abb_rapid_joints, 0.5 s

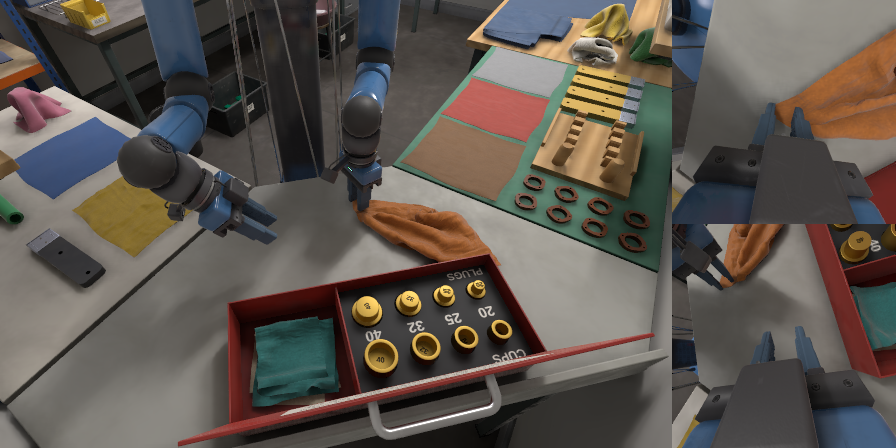R joints -4 17 94 41 -104 -75, 525 -44 118, -2 64 -77, 100 3 1, 32. L joints -14 -8 114 0 -105 132, 374 145 14, 1 1 -100, 88 47 1, 25. Torso joints 667. Base. Camera 947 58 625, -64 4 -77, 8 100 -2
T_ROB_R: MoveAbsJ [-3.6,16.6,93.7,41.5,-104.0,-75.5], vmax, fine, tool0;
T_ROB_R: g_MoveTo 32.1;
T_ROB_L: MoveAbsJ [-13.7,-8.2,113.9,-0.4,-105.2,131.5], vmax, fine, tool0;
T_ROB_L: g_MoveTo 25.4;
Set_torso [666.6];
Set_base [0.0,0.0,0.0];

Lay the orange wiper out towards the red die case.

T_ROB_R: MoveAbsJ [-3.7,16.7,93.6,41.5,-104.0,-75.4], vmax, fine, tool0;
T_ROB_L: MoveAbsJ [-24.4,-15.3,119.5,-0.2,-103.7,132.6], vmax, fine, tool0;
T_ROB_L: g_MoveTo 25.6;
Set_base [0.2,0.0,0.0];
